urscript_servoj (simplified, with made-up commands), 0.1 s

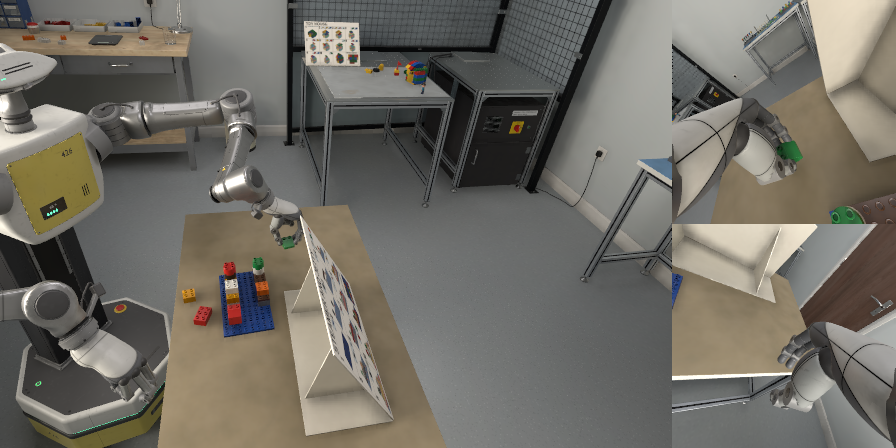R joints 77 84 -86 123 54 -54 71, 638 -340 103, 0 0 -100, 100 1 0, 43, tips 14 21 134, 25 80 135, 7 81 135, -11 43 71. L joints 89 53 -90 108 61 -91 120, 703 207 103, 0 0 -100, -71 -70 0, 25, tips 15 -29 134, 24 -71 135, 5 -70 135, -11 -47 60. Torso joints 607. Base. Camera 1134 -664 884, -25 76 -59, 93 36 7
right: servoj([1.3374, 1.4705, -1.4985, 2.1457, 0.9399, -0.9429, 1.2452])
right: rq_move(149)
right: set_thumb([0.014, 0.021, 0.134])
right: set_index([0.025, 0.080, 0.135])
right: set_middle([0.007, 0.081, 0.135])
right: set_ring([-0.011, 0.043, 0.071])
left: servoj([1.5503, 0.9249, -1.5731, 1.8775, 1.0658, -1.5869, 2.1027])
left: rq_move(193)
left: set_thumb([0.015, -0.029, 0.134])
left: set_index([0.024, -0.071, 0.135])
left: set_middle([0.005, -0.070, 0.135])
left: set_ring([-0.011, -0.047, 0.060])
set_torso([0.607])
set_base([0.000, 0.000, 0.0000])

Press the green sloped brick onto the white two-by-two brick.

right: servoj([1.3367, 1.4707, -1.4985, 2.1458, 0.9390, -0.9422, 1.2458])
right: set_thumb([0.014, 0.021, 0.133])
right: set_index([0.026, 0.081, 0.135])
right: set_middle([0.007, 0.080, 0.135])
left: servoj([1.5944, 0.8512, -1.5533, 1.9020, 1.1050, -1.6383, 2.1409])
left: rq_move(230)
left: set_thumb([0.019, -0.071, 0.115])
left: set_index([0.022, -0.049, 0.127])
left: set_middle([0.005, -0.050, 0.126])
left: set_ring([-0.011, -0.046, 0.061])
set_base([0.000, 0.000, -0.0001])
